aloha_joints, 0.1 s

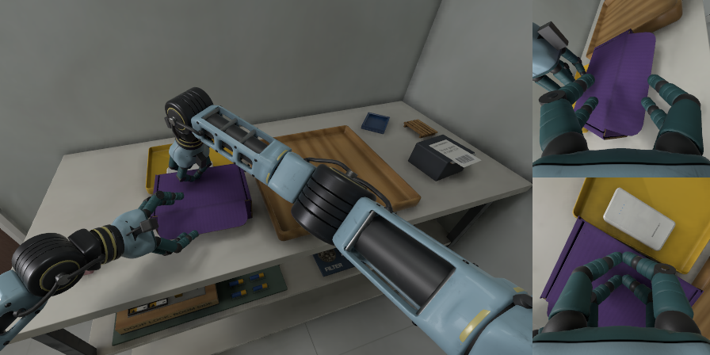R joints 75 -7 -53 42 -134 81 -79, 655 32 93, 34 17 -93, 47 -88 1, 0, tips 19 -5 130, 19 8 130, -19 8 130, -19 -5 130. L joints 26 50 -39 121 -119 40 -140, 504 60 96, 53 -72 -45, -76 -17 -63, 69, tips 19 42 131, 19 -43 131, -19 -43 131, -19 38 131. Torso joints 614. Base. Head -16 42. Camera 132 -23 520, 71 -20 -68, -28 -96 0
[0.462, 0.868, -0.688, 2.120, -2.083, 0.691, -2.435, 0.61, 0.019, 0.042, 0.131, 0.019, -0.043, 0.131, -0.019, -0.043, 0.131, -0.019, 0.038, 0.131, 1.309, -0.122, -0.920, 0.737, -2.347, 1.413, -1.375, 0.00, 0.019, -0.005, 0.130, 0.019, 0.008, 0.130, -0.019, 0.008, 0.130, -0.019, -0.005, 0.130, 0.614, 0.000, 0.000, 0.000, -0.281, 0.741]

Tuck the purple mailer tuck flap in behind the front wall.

[0.478, 0.817, -0.724, 2.125, -2.114, 0.707, -2.437, 0.62, 0.019, 0.042, 0.131, 0.019, -0.043, 0.131, -0.019, -0.042, 0.131, -0.019, 0.036, 0.131, 1.230, 0.016, -0.924, 0.976, -2.353, 1.485, -1.285, 0.00, 0.019, -0.003, 0.129, 0.019, 0.004, 0.129, -0.019, 0.003, 0.129, -0.019, -0.004, 0.129, 0.614, 0.009, 0.001, 0.030, -0.280, 0.741]
